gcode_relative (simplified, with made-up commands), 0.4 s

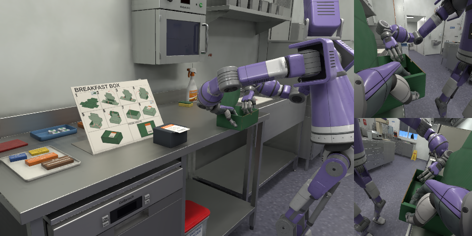R 395 -116 956, -36 3 -93, -1 100 4, 23, tips 18 27 123, 21 62 123, 4 69 123, -12 75 121. L 381 96 932, -56 -17 -81, 0 98 -20, 4, tips 17 -35 124, 22 -55 125, 4 -53 124, -12 -50 122. Base. Camera -330 1393 1344, 64 -73 -26, -75 -66 1

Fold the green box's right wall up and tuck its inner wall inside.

T1 G91 G1 X0.0 Y-4.0 Z-10.8 A-5.7 B0.0 C0.3 S1.5
T1 M100 (thumb) 2.0 6.9 -3.7
T1 M100 (index) 0.6 -6.0 -1.2
T1 M100 (middle) 0.0 -5.6 -0.3
T1 M100 (ring) 0.0 -5.1 -1.2
T2 G91 G1 X0.0 Y0.0 Z0.0 A0.0 B0.0 C0.0 S0.0
